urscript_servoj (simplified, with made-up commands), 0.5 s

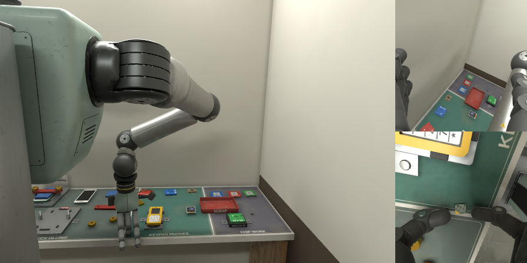R joints 75 33 -116 120 -65 -27 -22, 334 -142 5, -1 0 -100, -97 -26 1, 23, tips 0 -21 129, 23 98 133, 0 19 131, -23 103 129. L joints 129 35 -122 128 5 -17 -149, 502 -118 517, 41 -89 -21, -89 -44 11, 126, tips 0 76 145, 23 -74 147, 0 -74 147, -23 -74 147. Torso joints 802. Base. Camera -417 -300 500, 98 -10 -20, -10 -100 2
right: servoj([1.3153, 0.5793, -2.0225, 2.0881, -1.1416, -0.4677, -0.3758])
right: rq_move(208)
right: set_thumb([0.000, -0.021, 0.129])
right: set_index([0.023, 0.098, 0.133])
right: set_middle([0.000, 0.019, 0.131])
right: set_ring([-0.023, 0.103, 0.129])
left: servoj([2.2457, 0.6170, -2.1217, 2.2349, 0.0833, -0.2976, -2.5945])
left: rq_move(0)
left: set_thumb([0.000, 0.076, 0.145])
left: set_index([0.023, -0.074, 0.147])
left: set_middle([0.000, -0.074, 0.147])
left: set_ring([-0.023, -0.074, 0.147])
set_torso([0.802])
set_base([0.000, 0.000, 0.0000])

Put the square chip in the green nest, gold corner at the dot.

right: servoj([1.3045, 0.5765, -2.0232, 2.0736, -1.1330, -0.4732, -0.3887])
right: rq_move(209)
right: set_index([0.023, 0.102, 0.129])
left: servoj([2.2452, 0.6166, -2.1218, 2.2333, 0.0835, -0.2964, -2.5944])
set_base([0.000, 0.000, 0.0003])
